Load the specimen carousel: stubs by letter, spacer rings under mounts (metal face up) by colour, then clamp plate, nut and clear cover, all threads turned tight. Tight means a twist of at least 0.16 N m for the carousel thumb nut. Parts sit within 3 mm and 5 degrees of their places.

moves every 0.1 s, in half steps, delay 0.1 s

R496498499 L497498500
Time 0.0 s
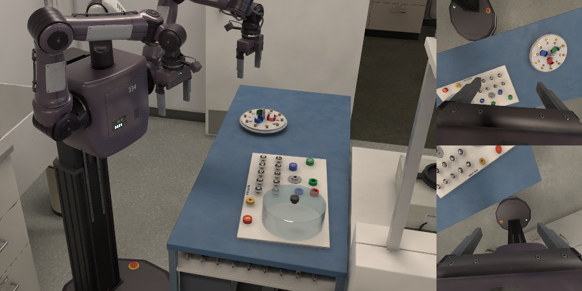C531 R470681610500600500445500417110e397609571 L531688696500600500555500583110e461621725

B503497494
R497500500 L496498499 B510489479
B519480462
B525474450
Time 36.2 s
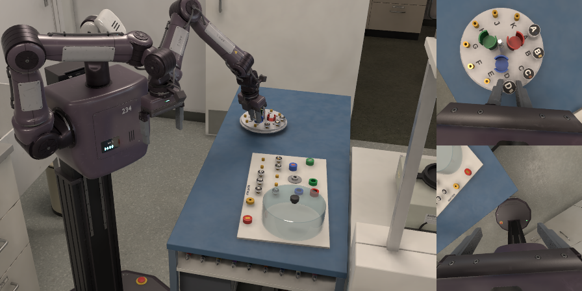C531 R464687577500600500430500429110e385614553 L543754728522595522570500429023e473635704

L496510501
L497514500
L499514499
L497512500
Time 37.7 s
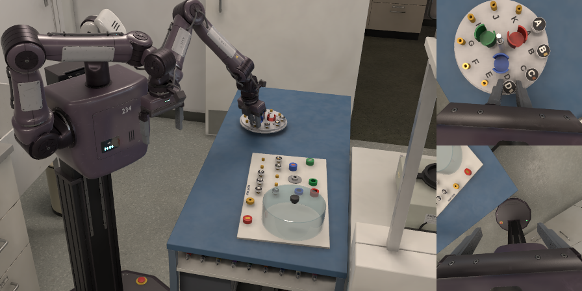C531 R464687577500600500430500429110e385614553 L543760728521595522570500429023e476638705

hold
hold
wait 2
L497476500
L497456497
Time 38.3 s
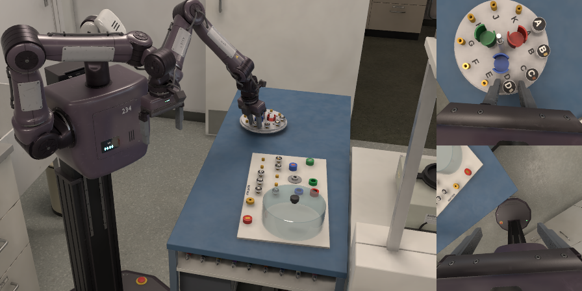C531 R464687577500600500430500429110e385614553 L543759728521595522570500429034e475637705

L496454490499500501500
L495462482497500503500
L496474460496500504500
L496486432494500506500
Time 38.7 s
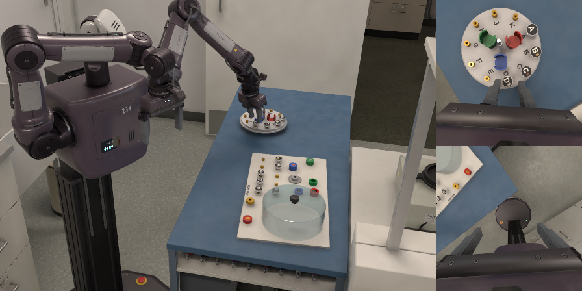C531 R464687577500600500430500429110e385614553 L543751726521596521570500429034e472633702

L497494411492500506500e501506504
L495498398492500506500e499528527
L494502394493500507500e505548544
L494502394494500506500e523548536
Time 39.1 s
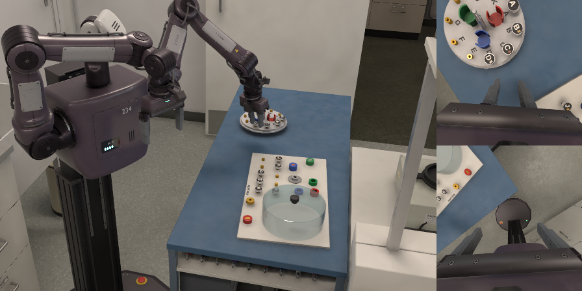C531 R464687577500600500429500429110e385615553 L542749705516598515570500429034e472638707

L495504395494500506500e540534516
L496506394493500507500
L495510393493500507500
L494510394493500507500
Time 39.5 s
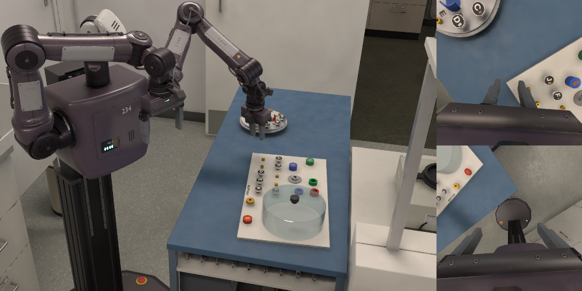C531 R464687578500600500430500429110e385614553 L542750684511599511570500429034e479643709

L494510394493500507500
L495510395493500507500e570536482
L495510395493500504500e573542476
L495512395493500504500e573552473
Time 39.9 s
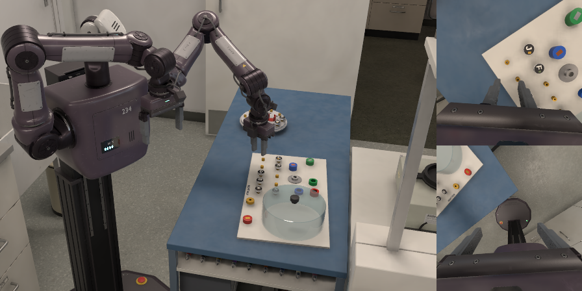C531 R464687577500600500430500429110e385614553 L541753661506600506570500429034e493650706

L495512401493500507500e569540463
L494512411493500507500e559532459
L494512431493500504500
L495512453
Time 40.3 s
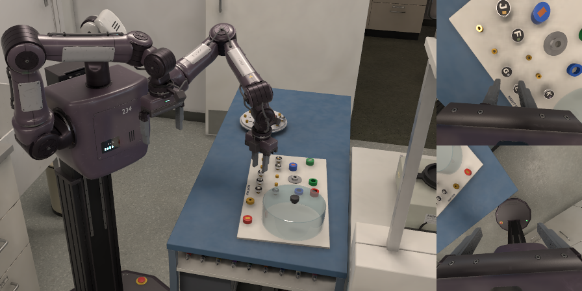C531 R464687577500600500430500429110e385614553 L541756639501600502571501429034e508659698

L498504476497502500500
hold
hold
hold
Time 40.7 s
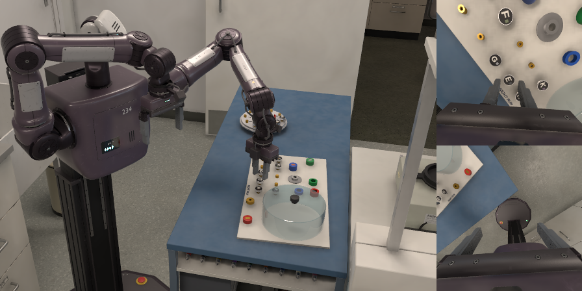C531 R464687577500600500430500429110e384615553 L541758633500600500570500429034e511661695

L497506500
L497514500
L496518501
L497520503
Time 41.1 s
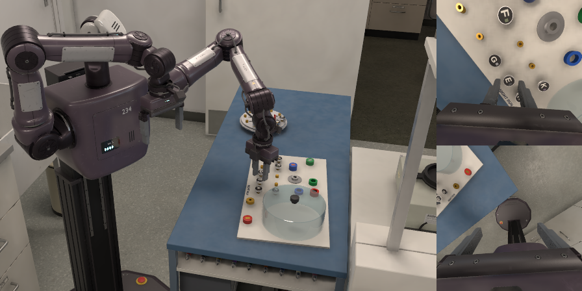C531 R464687577500600500430500429110e384615553 L541759633500600500570500429034e512661695

L499518501
L497514500
L497508500
hold
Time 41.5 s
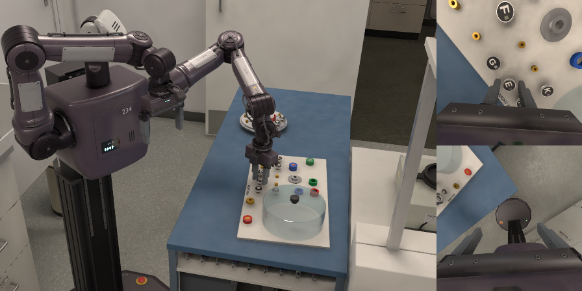C531 R464687577500600500430500429110e385615553 L541764633500600500570500429034e513663694

hold
L497498500500498500466
hold
hold
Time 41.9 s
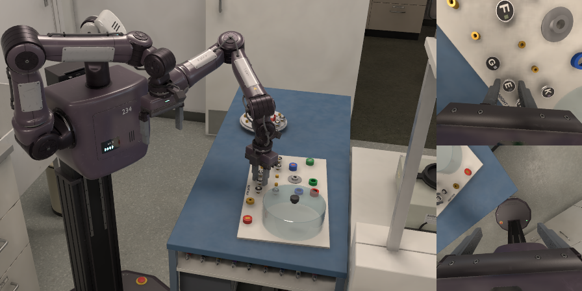C531 R464687577500600500430500429110e384615553 L541764633500600500571500429034e513663694

hold
hold
hold
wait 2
L496476501
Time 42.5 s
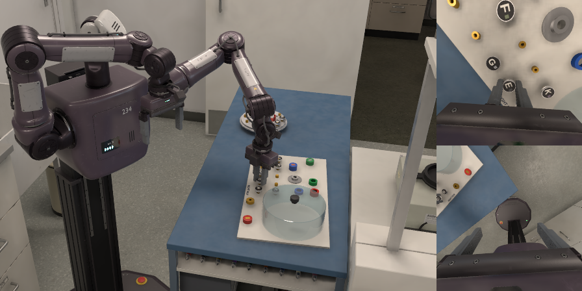C531 R464687577500600500430500429110e385615553 L541764633500600500571500429023e513663694

L496456507
L495450528e472474520
L493452551e457466531
L493460574e441460538
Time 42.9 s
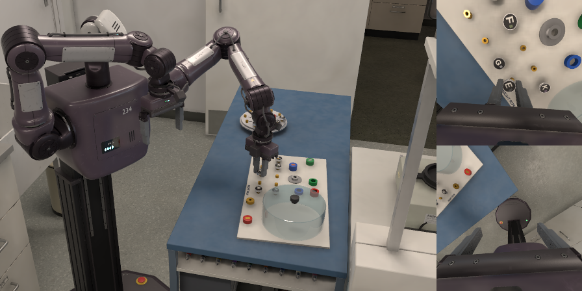C531 R464687577500600500430500429110e384614553 L540755638500600500571500429023e507658699

L490472591500498500500e430452535
L491480599500496500500
L491484605
L492488606501498499500
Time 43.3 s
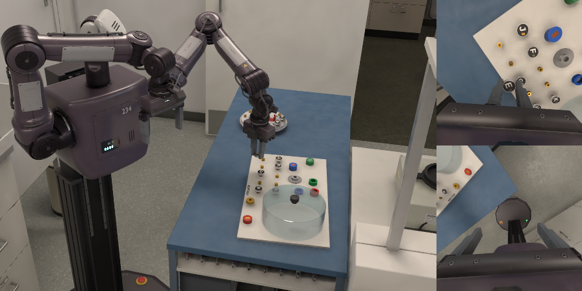C531 R464687578500600500430500429110e385614553 L539750657500600499572500430023e494650705

L491492608501496499500
L489496606
L492498606501496501500
L491498608
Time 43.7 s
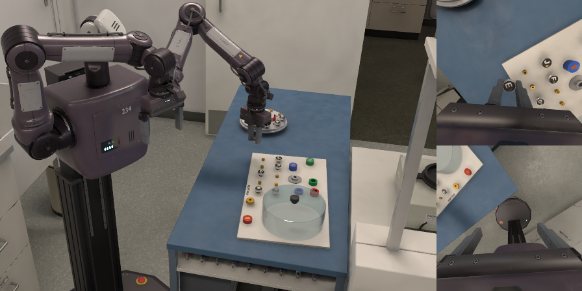C531 R464687577500600500430500429110e385614553 L537749684500600500574500432023e477641708

L491500608501498499500
L492502606501496499500
L491504608
L489506606500498500500
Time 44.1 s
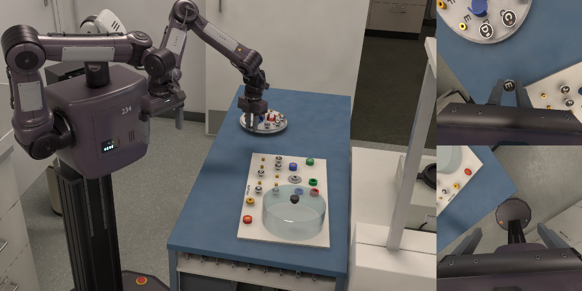C531 R464687577500600500430500429110e385614553 L536750704500600500575500434023e471640709

L491506605500496500500
L492508601
L492512592501498499500
L493514571501498499500
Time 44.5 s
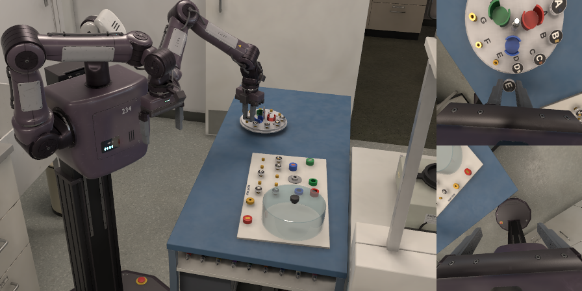C531 R464687577500600500430500429110e385614553 L534752730500600500576500435023e472641710

L494512550
L496508527
L497502509
hold
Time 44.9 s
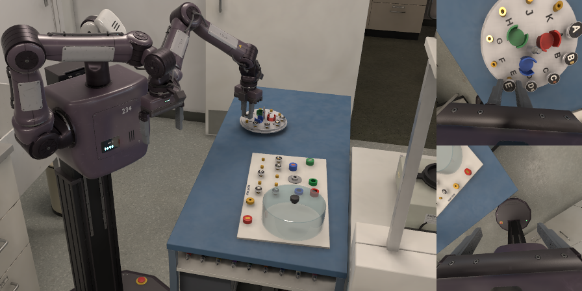C531 R464687577500600500430500429110e385614553 L534755737500600500577500436023e473643711

hold
L499502499500498500500
L499508499
L497512500
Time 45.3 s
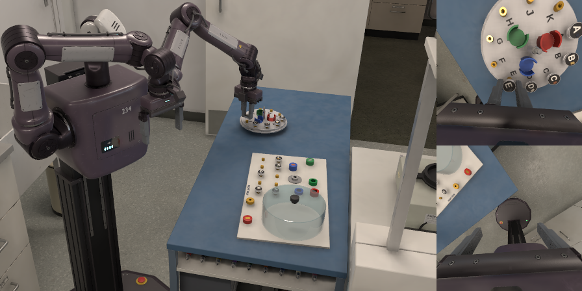C531 R464687577500600500430500429110e385614553 L534755737500600500577500437023e473643711

L497514500
L497514500
L496510499
L496504499
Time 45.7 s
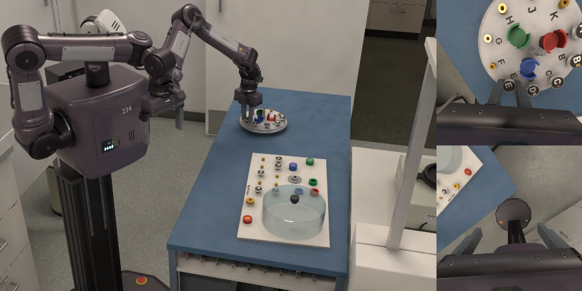C531 R464687577500600500430500429110e385614553 L534759737500600500577500437023e474645712

L497500500
hold
hold
L497500500500500500510
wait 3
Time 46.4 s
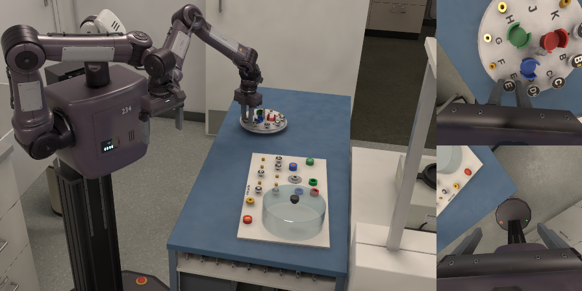C531 R464687577500600500430500429110e385614553 L534759737500600500577500437023e475645712

hold
hold
L497494500
L497478500
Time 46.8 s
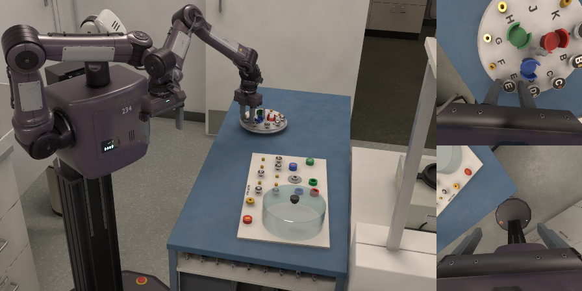C531 R464687577500600500430500429110e385614553 L534759737500600500577500437033e475645712

L497464497
L502466483
L509474464500498500500
L514484442500494500500
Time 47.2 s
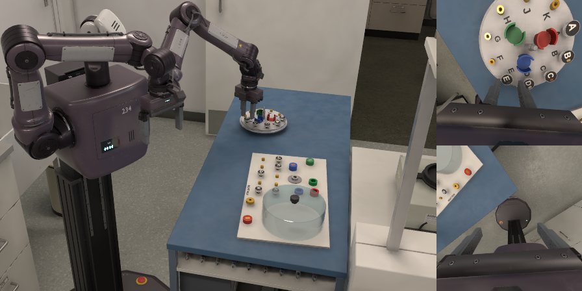C531 R464687577500600500430500429110e385614553 L535753734500600500578500437033e473642710

L521492423500494500500
L525496410500494500500
L526500403500494500500
L526502403499492499500
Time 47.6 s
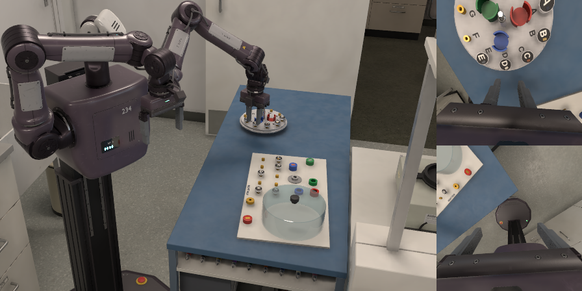C531 R464687577500600500430500429110e385614553 L540751717500600500580500441033e474641709

L526504403499492499500
L526504403500494500500
L526506403500494500500
L526508403500494500500
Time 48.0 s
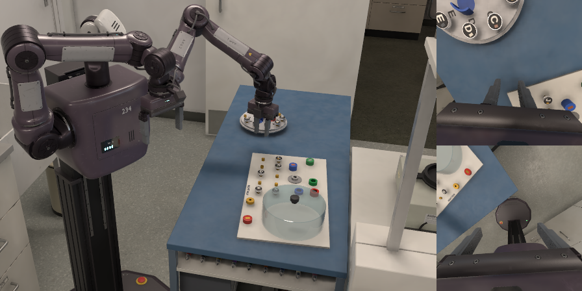C531 R464687577500600500430500429110e385614553 L547753695500600500584500445033e481645709

L528508402500492500500
L526508403499492499500
L526508406499494499500
L524508412500494500500
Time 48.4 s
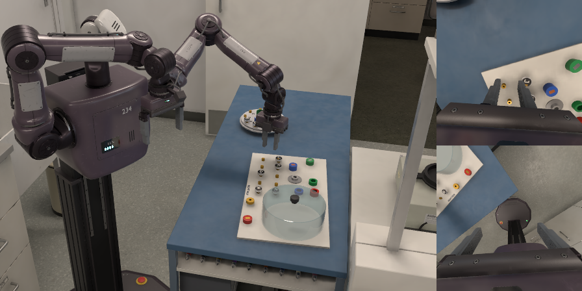C531 R464687577500600500430500429110e385614553 L554755671500600500587500450033e496654707

L521510420500494500500
L516510440499494499500
L511506460e529524484
L502502480e517504486
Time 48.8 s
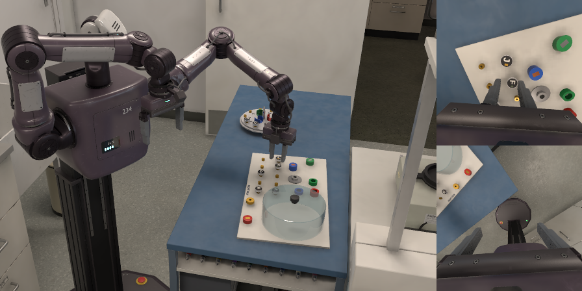C531 R464687577500600500430500429110e384614553 L559757657500600500589500454033e506663703

L497500494500500500500e507500493
hold
hold
L497504500
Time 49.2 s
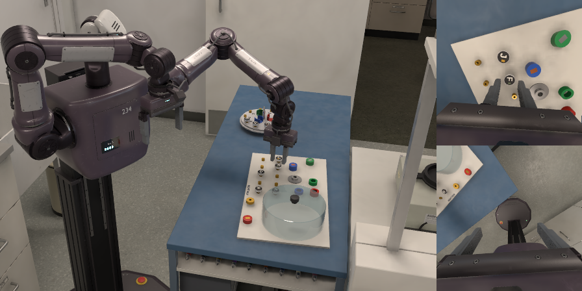C531 R464687577500600500430500429110e384614553 L559758656500600500589500454033e506663702

L497514500
L497520500
L497520500
L497518500
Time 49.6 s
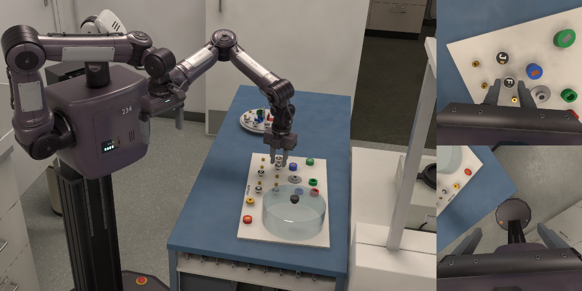C531 R464687577500600500430500429110e384614553 L559762656500600500589500454033e507665702

L497514500
L497508500
hold
hold
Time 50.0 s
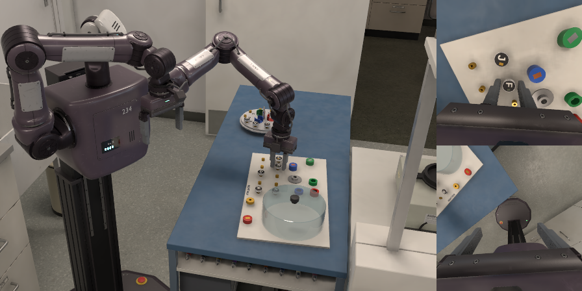C531 R464687577500600500430500429110e384614553 L559764656500600500589500454033e508666702

L496496501500500500466
hold
hold
L497498500
hold
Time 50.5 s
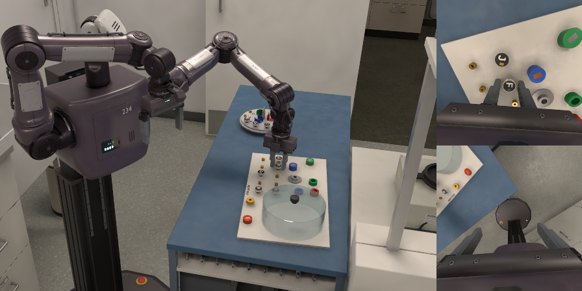C531 R464687577500600500430500429110e384614553 L559764656500600500589500454027e508666702

hold
hold
hold
L496478501
L496458504
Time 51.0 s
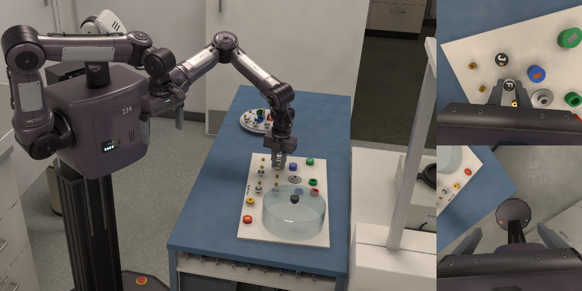C531 R464687577500600500430500429110e384614553 L559762656500600500589500454023e507665702

L491450521500498500500
L484454543
L479460565500496500500
L472468584500494500500
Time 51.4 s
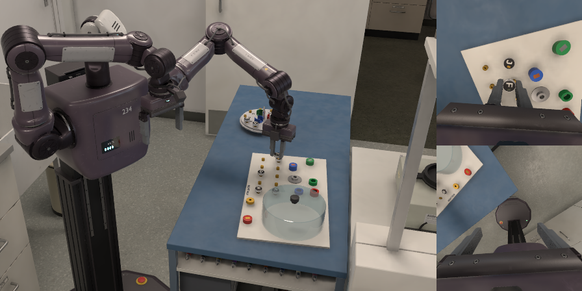C531 R464687577500600500430500429110e384614553 L556753665500600500590500456023e499656705

L471476594500492500500
L471482597500492500500
L471488597500494500500
L471490597500494500500
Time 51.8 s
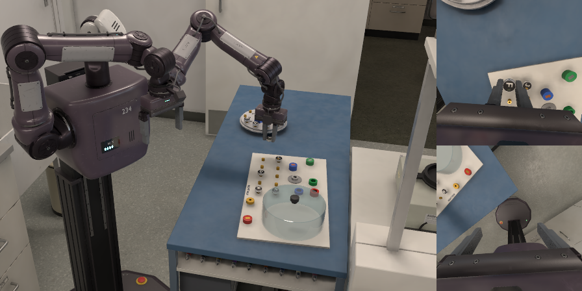C531 R464687577500600500430500429110e385614553 L550749686500600500592500461023e485647709

L469494595501492499500
L471496597501492499500
L471498597501492501500
L469500598501492501500
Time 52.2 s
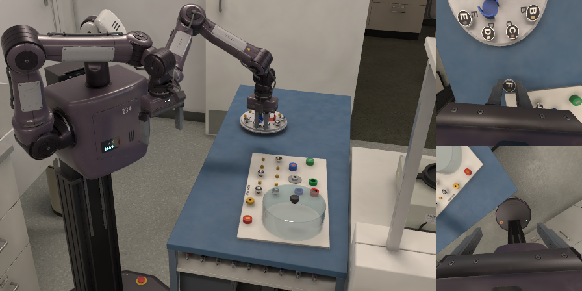C531 R464687577500600500430500429110e385614553 L544748708500600500594500466023e476644710

L471502597500494500500
L471504597501494499500
L469506595501492499500
L471508594501492499500
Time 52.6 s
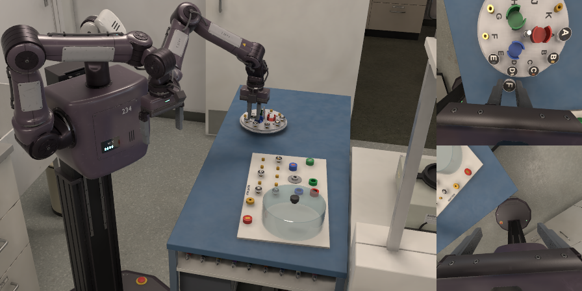C531 R464687577500600500430500429110e385614553 L538750729500600500596500471023e472643711

L473510588500492500500
L476514580500494500500
L481516560500496500500
L487514537500496500500
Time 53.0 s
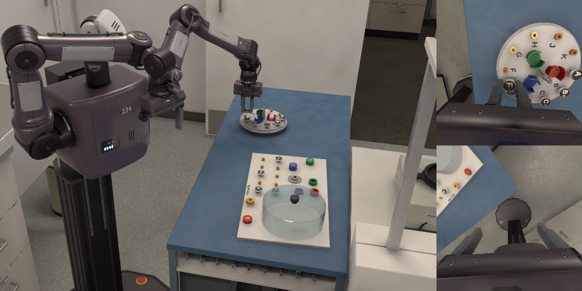C531 R464687577500600500430500429110e385614553 L534753745500600500597500475023e473645713

L492508517
hold
hold
hold
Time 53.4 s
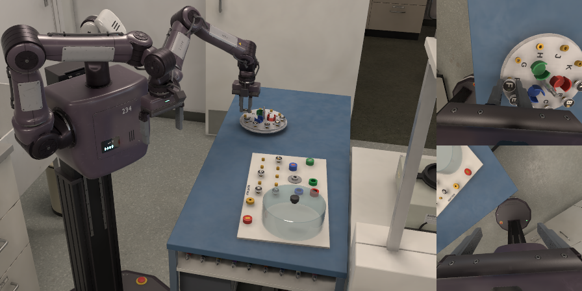C531 R464687577500600500430500429110e385614553 L533754749500600500597500477023e473647714

L497502500
L499508501
L497512500
L497514500
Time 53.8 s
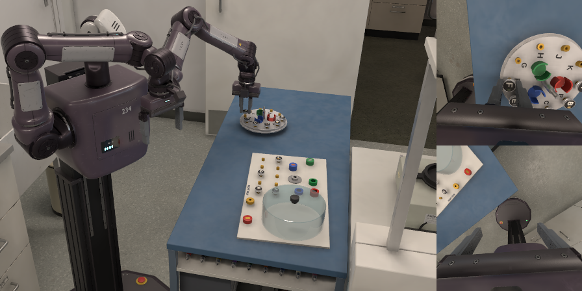C531 R464687577500600500430500429110e385614553 L533756749500600500597500477023e474648714

L499512499
L497508500
L497504500
hold
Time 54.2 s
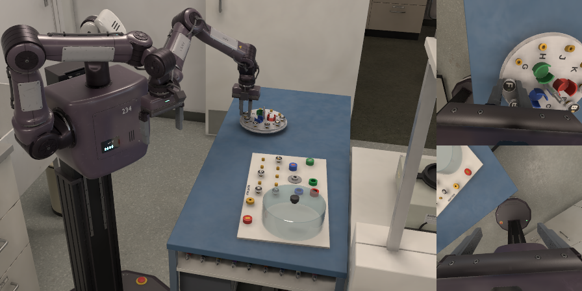C531 R464687577500600500430500429110e385614553 L533758749500600500597500477023e474649714

hold
L497500500500500500510
hold
hold
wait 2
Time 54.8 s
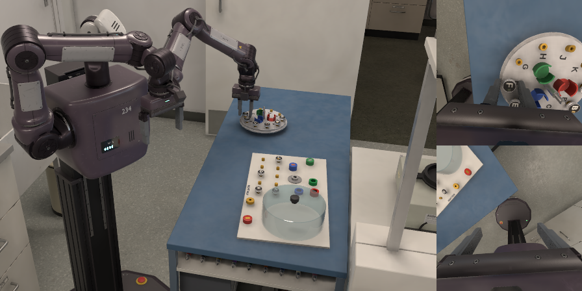C531 R464687577500600500430500429110e385614553 L533759749500600500597500477033e475649715

hold
L497486497
L497470497
L498464484
L501468462500496500500
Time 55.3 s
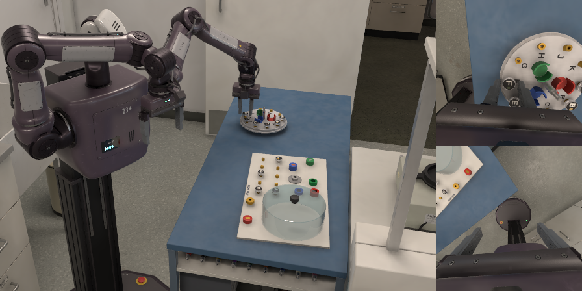C531 R464687577500600500430500429110e385614553 L533756749500600500597500477033e474648714

L503476436500490500500
L505486414500488500500
L507492401500484500500
L506496395500484500500
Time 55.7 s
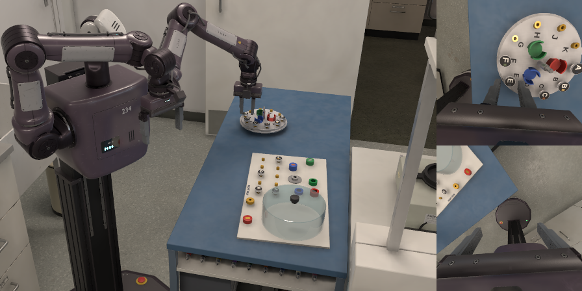C531 R464687577500600500430500429110e385614553 L534751735500600500598500483033e470644712

L508500394500484500500
L506502395500484500500
L508502394499484499500
L508504394499484499500
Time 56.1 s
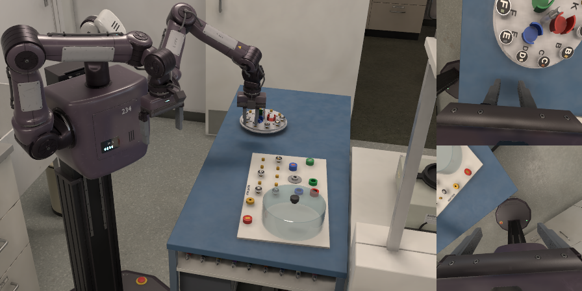C531 R464687577500600500430500429110e385614553 L536751709500600501600500497033e470645713

L506506395500482500500
L506506395499482501500
L508508394499484501500
L508508394500484500500
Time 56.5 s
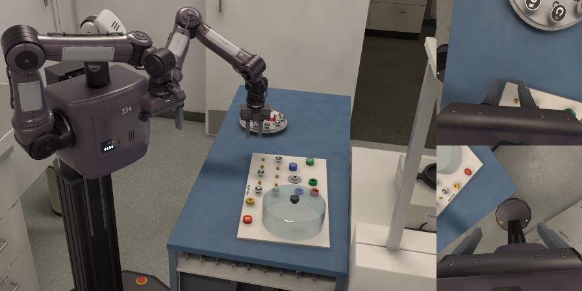C531 R464687577500600500430500429110e385614553 L538752688500600500600500508033e476649714

L506510395500484500500
L506510395499484499500
L508510399499484499500e572540477
L507510407500484500500e571524463
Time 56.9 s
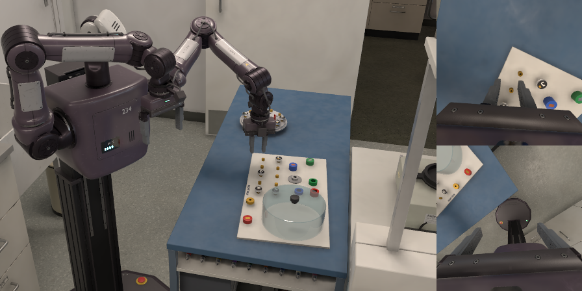C531 R464687577500600500430500429110e385614553 L541755665500600500598500520033e491658712

L504510421500486500500e561518462
L502508441500488500500e545516471
L501504465e526510481
L498500487499498499500e510506493
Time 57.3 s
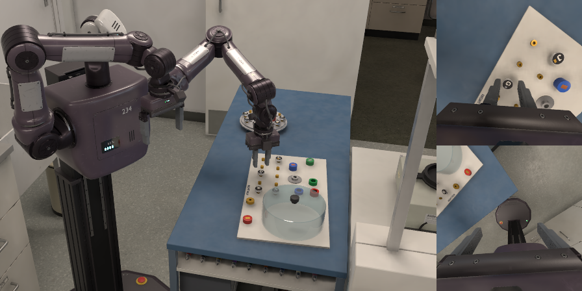C531 R464687577500600500430500429110e385614553 L543757647500600501595500531033e504662705

hold
L497498500
hold
L497502500
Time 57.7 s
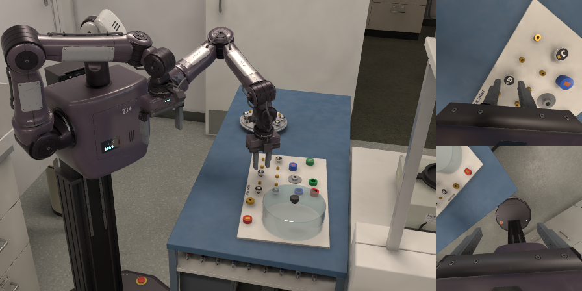C531 R464687578500600500430500429110e384614553 L543757646500600500595500532033e505663704

L497510500
L497516500
L497520500
L497520500
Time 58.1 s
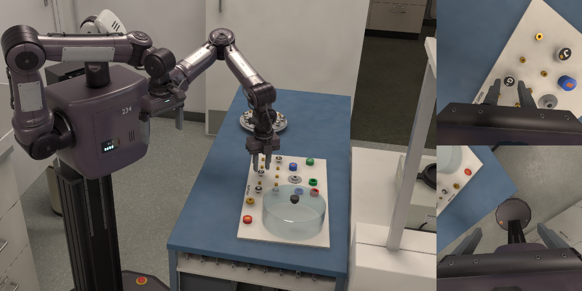C531 R464687577500600500430500429110e385614553 L543760646500600500595500532033e506665704

L497518500
L496510501
hold
L497498500
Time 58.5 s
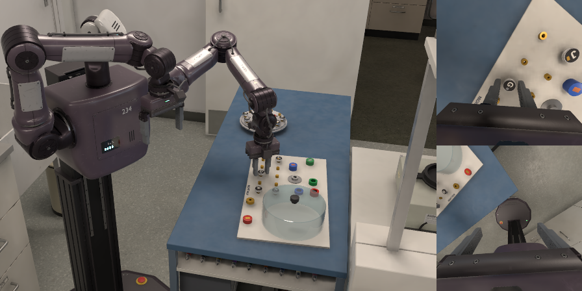C531 R464687577500600500430500429110e385614553 L543764646500600500595500532033e507666703

hold
L497498500500500500466
hold
hold
hold
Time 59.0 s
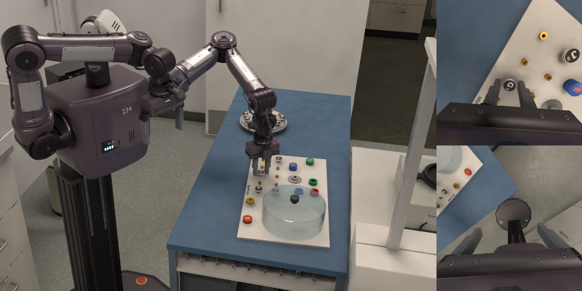C531 R464687577500600500430500429110e385614553 L543764646500600500595500532028e507666703

hold
hold
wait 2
L497478503
L497456506
